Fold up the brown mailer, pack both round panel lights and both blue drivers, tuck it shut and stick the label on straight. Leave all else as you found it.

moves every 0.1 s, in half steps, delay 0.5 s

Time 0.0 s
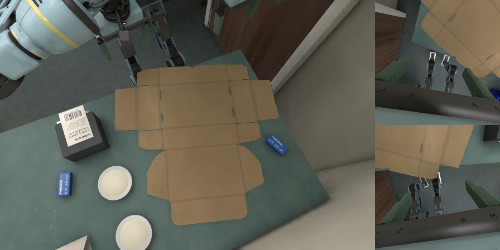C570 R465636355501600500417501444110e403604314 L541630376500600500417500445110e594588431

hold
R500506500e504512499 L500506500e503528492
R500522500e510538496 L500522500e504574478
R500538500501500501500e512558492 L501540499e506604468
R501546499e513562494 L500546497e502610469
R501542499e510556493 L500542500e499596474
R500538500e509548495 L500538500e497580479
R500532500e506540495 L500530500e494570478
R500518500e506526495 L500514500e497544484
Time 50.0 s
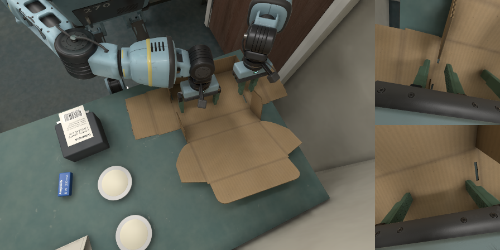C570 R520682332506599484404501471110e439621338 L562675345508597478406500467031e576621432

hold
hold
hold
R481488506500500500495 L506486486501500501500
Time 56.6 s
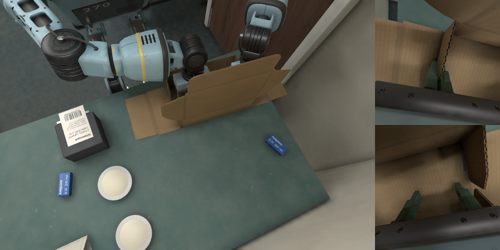C570 R514673336506598483406500467071e434614334 L562680348509597476406500467003e577624436

R464504592510500505500
R467512589510500505500
R475544565
R488570532504500502500
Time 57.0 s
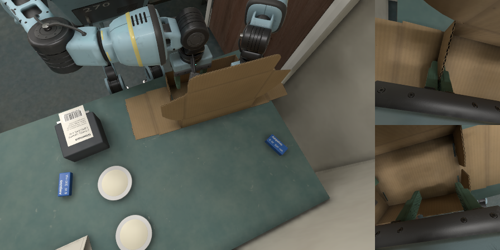C570 R508658350503600493406500467071e432609333 L562680348509597476406500467002e577624436

R503552492
R513520461 L501524499501500501500
R519504446 L502524496490500498500
R518502449 L502524496478500493500
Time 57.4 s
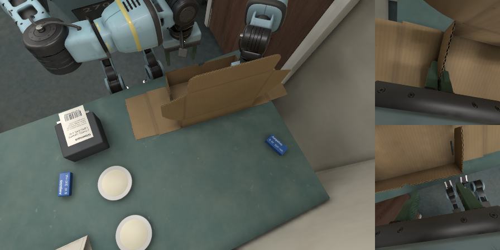C570 R501660367501600498406500467074e432611333 L562680348509597476406500467002e577624435

R513500470 L500520497472502490500
R506500486500502500503 L499516499471502491500
L495516497467502490500
L490516498464504490500
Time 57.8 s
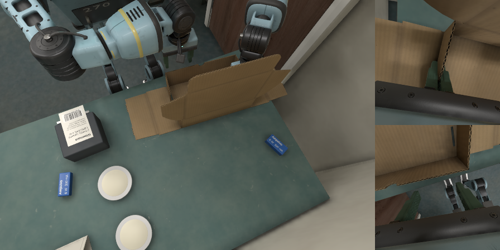C570 R502669365500600500406500467074e431615332 L562680348509596475406500467003e577624437

L489520502469504493505
R499500496
R466500495
R429500496e440490460
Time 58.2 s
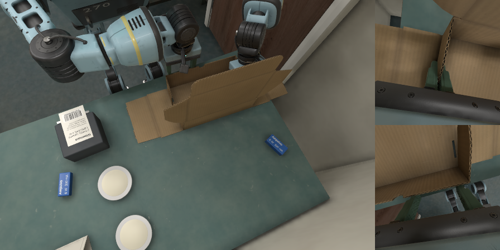C570 R503669360500600501406500467076e431615332 L563680347516590459406501465003e578626443

R410498487e423488453
R409496479500502500504 Le500508518
R411498475
R414498470501500501507
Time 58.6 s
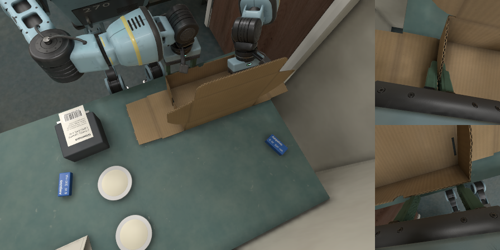C570 R500669360500600500406500466076e429615330 L562679346519585451406501465003e578626446

R426502454
R445504439501500499500
R469510423502500496500 L504528504490500498500
R486514413502500493500
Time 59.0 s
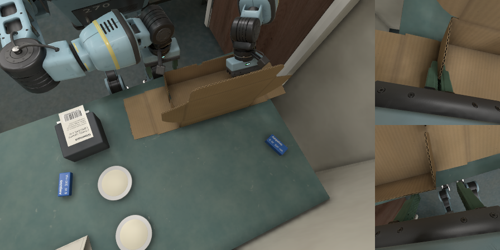C570 R483668356501600500405501468080e411613320 L562679346518584450405500467003e578626447

R495516408502500493500
R496518412502500493503
R498538429
R498556450500500497500e485526498
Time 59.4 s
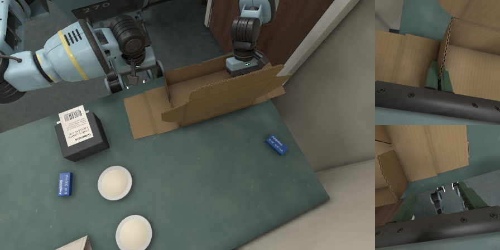C570 R468669343503600501405503468083e394616315 L562679346518584449405500468003e578626447

R501556475
R502542493
R503522500
hold
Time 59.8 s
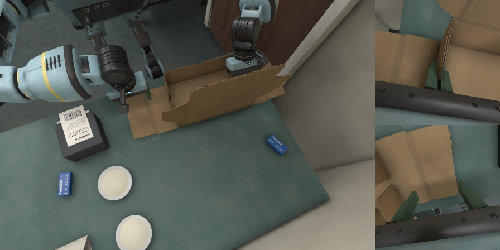C570 R466675324508600503406508468086e385621314 L562679346518584449405500468002e578626447

R501516501
hold
R504514502 L503528503492500497504
R520512504
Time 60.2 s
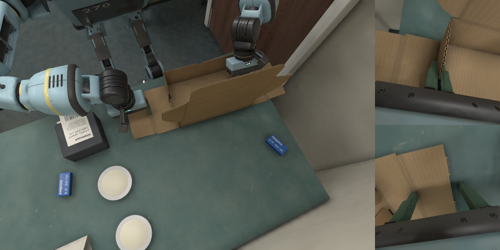C570 R466682321508600502406508468086e385624314 L562679346518584449405500467002e578626447

R532508506503498497500
R539506508503498495497
R532506509502498493500
R522506507
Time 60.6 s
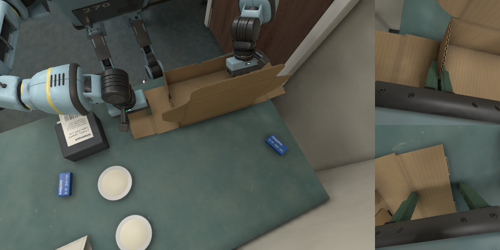C570 R466682321507600502406507468086e386624314 L562679346518584449405500467002e578626447

R519504507
R522500507
R524494508505498490500
R522486510505498488500
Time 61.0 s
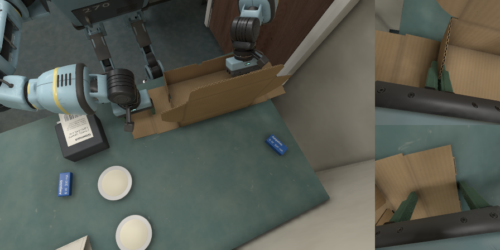C570 R470682322505600502406506468087e390624314 L561679346518584449405501468002e578626447

R519478510505498485500
R523464511507500481500
R529454511508500476500
R535452515508500476507
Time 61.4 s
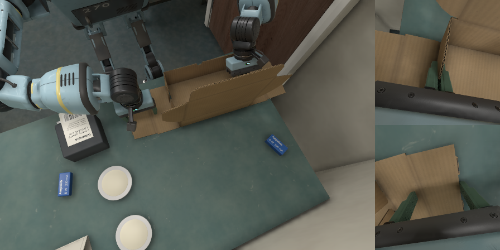C570 R471682322506600502406506467088e391624314 L562679347518584449406501467002e578626448

R528456513508500479504
R487466498
R443484481503500492504e424496499
R433524477500500497504
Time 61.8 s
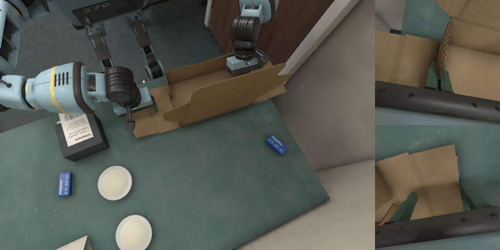C570 R472675322515599505407516467088e387623314 L562679347519584449406501467002e578626448

R450562483501500501504
R483564493500500503504
R508544500500500503504
R529524509500500500504
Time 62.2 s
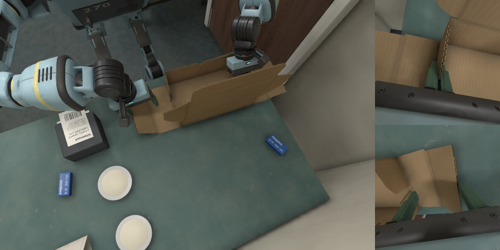C570 R469668321524597508409526468081e378622314 L562679347518584449406501467002e578626448

R538506512502500496500
R533482510504500486500
R527464506508500476504
R524454506510500472500
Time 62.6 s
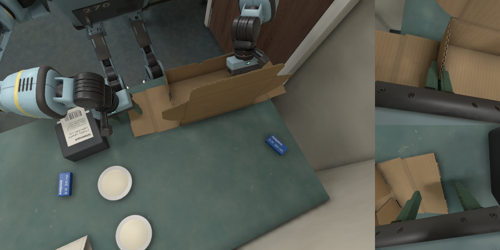C570 R462678319524597508409525468069e373627314 L562679347518584449405501468002e578626448

R529452509510500472503
R539456513512500468500e486506502
R547462517513500464500
R556462520510498469500
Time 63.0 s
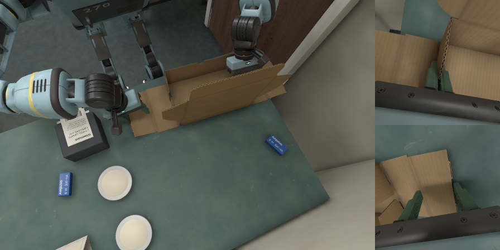C570 R469676321532594511411534469070e374629314 L562679347518584449405501468002e578626448

R563464522508498479500
R565468522507498483500
R563468522507500483500
R561468520505500488500
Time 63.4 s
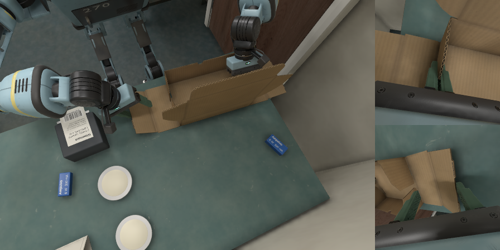C570 R473665323551584517420554472074e369629314 L562679347518584449405501468002e578626448

R563474522503500492500
R565480522
R564488520e558488505
R564498518e560490508
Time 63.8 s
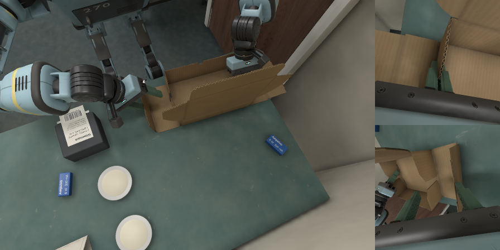C570 R486656327560577521428564474073e377629314 L562679347518584449405501467002e578626448

R561506517e556494509
R550510517
R536508510
R518506502
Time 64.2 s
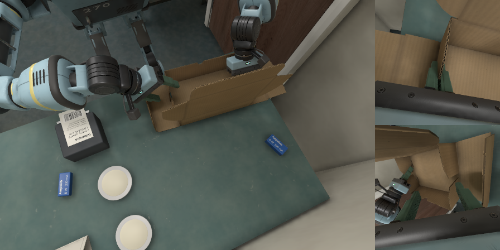C570 R498652332563574522430567475073e389627314 L562679347518584449405501467002e578626448

R507504499
hold
hold
hold
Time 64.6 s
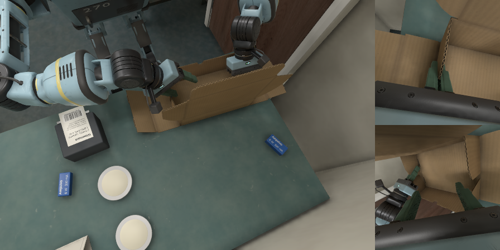C570 R509653336563574522430567475073e400627316 L562679347518584449405501467002e578626448

hold
hold
R500502500
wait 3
R455496492493500519500
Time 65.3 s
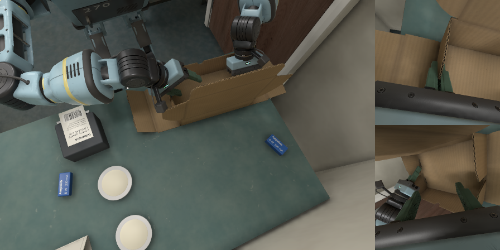C570 R511653336563574522430567475073e400627316 L562679347518584449405501468002e578626448

R409494485488500538503
R394500477486500542500
R394514469487498539500
R396524462487498539500e456468496
R400534463488500538505e460476498
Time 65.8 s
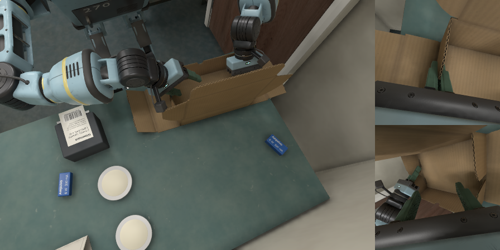C570 R507653336559578521426562474073e399625316 L562679347518584449405501468002e578626448

R415554468490500531500e463494498
R432574472492500524500e470514497
R461592484496500514500
R489594497501500501500
